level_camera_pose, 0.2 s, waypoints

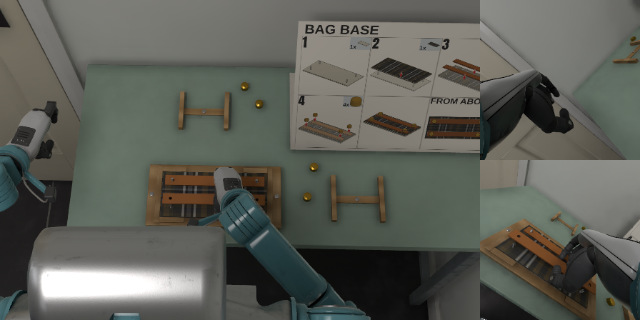R -53 1269 449, -20 98 -1, -1 1 100, 5, tips 18 30 107, 18 62 108, 5 38 69. L -382 1192 567, 8 91 41, -18 42 -89, 19, tips 17 -23 106, 17 -70 108, 6 -43 74. Base. Camera 1310, -1 92 39, 100 1 0
R487817362480598499499501600005t500500500i500500500m500500500 L404798392508591541482542411019t500500500i500500500m500500500 B500500500

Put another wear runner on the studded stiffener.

R486820360480598499499501600000t500506497i502493497 L405798392509591541482542411019i500500499 B500499500
